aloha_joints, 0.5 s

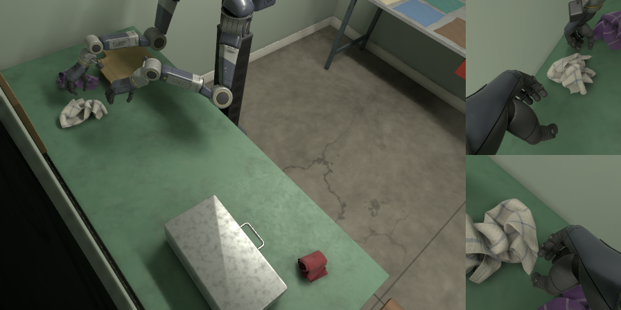R joints -5 35 10 64 -2 -58 -6, 657 -204 863, 7 0 -100, 100 1 7, 29, tips 15 25 124, 21 68 125, 4 70 125, -13 68 122, -28 70 110. L joints 31 40 -61 93 35 -62 3, 562 45 961, 17 -12 -98, -81 55 -21, 50, tips 15 -14 124, 21 -79 125, 4 -79 125, -13 -80 121, -28 -82 109. Torso joints 637. Base. Camera 937 1108 2041, -43 -40 -80, -77 63 10
[0.546, 0.697, -1.059, 1.621, 0.602, -1.074, 0.050, 0.52, 0.015, -0.014, 0.124, 0.021, -0.079, 0.125, 0.004, -0.079, 0.125, -0.013, -0.080, 0.121, -0.028, -0.082, 0.109, -0.079, 0.608, 0.182, 1.119, -0.027, -1.006, -0.113, 0.31, 0.015, 0.025, 0.124, 0.021, 0.068, 0.125, 0.004, 0.070, 0.125, -0.013, 0.068, 0.122, -0.028, 0.070, 0.110, 0.637, 0.000, 0.000, 0.000]

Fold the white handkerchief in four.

[0.546, 0.697, -1.059, 1.621, 0.603, -1.074, 0.050, 0.52, 0.015, -0.014, 0.124, 0.021, -0.079, 0.125, 0.004, -0.079, 0.125, -0.013, -0.079, 0.121, -0.028, -0.081, 0.109, -0.080, 0.603, 0.180, 1.005, -0.036, -0.884, -0.097, 0.23, 0.015, 0.031, 0.124, 0.021, 0.065, 0.125, 0.004, 0.067, 0.125, -0.013, 0.068, 0.122, -0.027, 0.070, 0.110, 0.637, 0.000, 0.000, 0.000]
